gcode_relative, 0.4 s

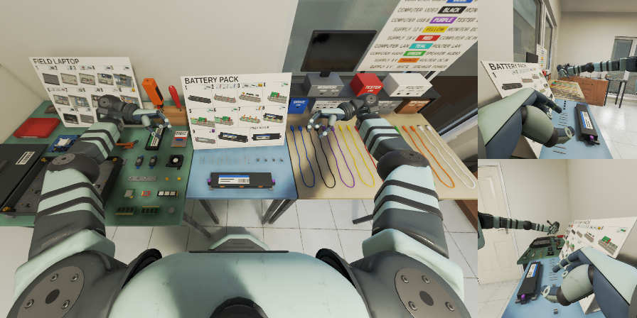R 499 -268 180, -70 51 -50, 48 85 21, 18, tips 12 18 104, 13 60 105, 5 37 63, -8 34 56. L 496 261 184, -67 -55 -50, -51 83 -23, 18, tips 13 -18 104, 13 -61 106, 5 -36 62, -8 -34 56. Base. Head 0 58. Camera 125 0 609, 52 0 -85, 0 -100 0

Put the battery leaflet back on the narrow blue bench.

T1 G91 G1 X-17.8 Y-3.3 Z-0.6 A-10.7 B-15.1 C5.5 S18.0
T2 G91 G1 X-15.4 Y4.4 Z-1.7 A11.0 B-15.0 C-5.7 S18.2
